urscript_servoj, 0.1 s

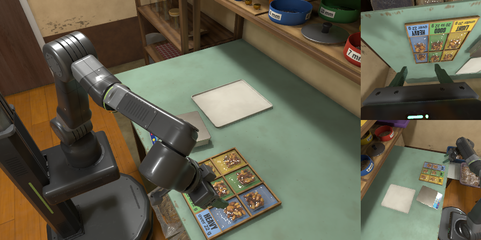R joints 66 37 55 32 75 -70, 373 -550 173, 57 0 -82, 0 100 0, 72. Torso joints 302. Base. Camera 161 -865 781, 28 68 -68, 90 -42 -5
servoj([1.1474, 0.6477, 0.9577, 0.5637, 1.3057, -1.2304])
rq_move(88)
set_torso([0.302])
set_base([0.000, 0.000, 0.0000])

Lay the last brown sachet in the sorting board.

halt
